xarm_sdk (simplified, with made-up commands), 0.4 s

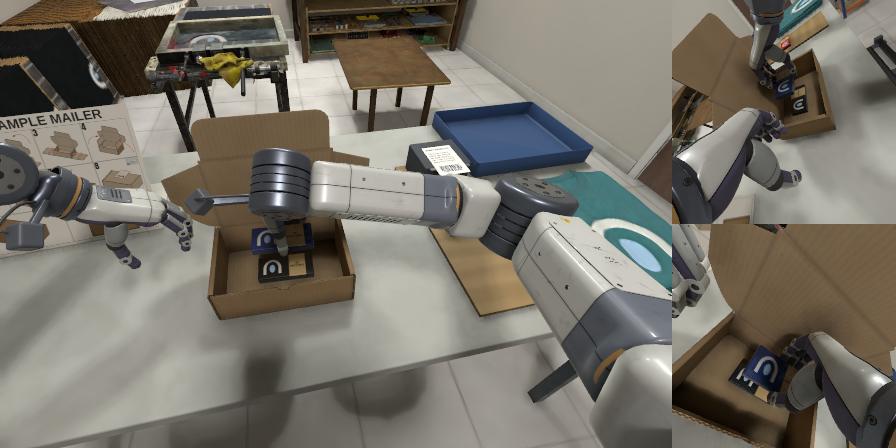R 539 -3 112, 0 0 -100, 100 -3 0, 50, tips 15 13 125, 21 78 125, 4 77 125, -12 77 122, -27 74 109. L 522 196 133, 0 0 -100, -33 94 0, 62, tips 15 -8 124, 21 -85 125, 4 -86 125, -13 -86 121, -28 -88 109. Base. Head -12 46. Camera 129 -16 552, 68 -14 -72, -21 -98 0
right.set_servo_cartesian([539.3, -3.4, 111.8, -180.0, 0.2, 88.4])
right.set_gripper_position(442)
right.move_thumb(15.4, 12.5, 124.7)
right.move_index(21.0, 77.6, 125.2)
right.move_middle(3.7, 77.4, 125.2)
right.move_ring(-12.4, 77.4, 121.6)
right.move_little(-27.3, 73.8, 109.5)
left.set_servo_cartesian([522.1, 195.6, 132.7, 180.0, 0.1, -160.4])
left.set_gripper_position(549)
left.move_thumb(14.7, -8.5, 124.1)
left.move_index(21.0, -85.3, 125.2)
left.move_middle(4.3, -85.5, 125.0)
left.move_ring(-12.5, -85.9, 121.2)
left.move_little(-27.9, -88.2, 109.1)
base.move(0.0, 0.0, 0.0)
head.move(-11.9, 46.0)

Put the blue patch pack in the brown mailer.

right.set_servo_cartesian([540.2, 0.5, 111.8, -180.1, 0.1, 88.4])
right.set_gripper_position(312)
right.move_thumb(14.8, 25.5, 123.6)
right.move_index(20.9, 71.8, 124.5)
right.move_middle(3.9, 73.2, 124.2)
right.move_ring(-12.3, 76.9, 121.4)
right.move_little(-27.3, 73.7, 109.5)
left.set_servo_cartesian([522.0, 195.2, 132.6, 180.0, 0.1, -160.4])
left.move_thumb(14.7, -8.2, 124.1)
left.move_index(20.9, -85.0, 125.2)
left.move_middle(4.4, -85.1, 125.0)
left.move_ring(-12.5, -85.6, 121.2)
left.move_little(-27.7, -87.3, 109.1)
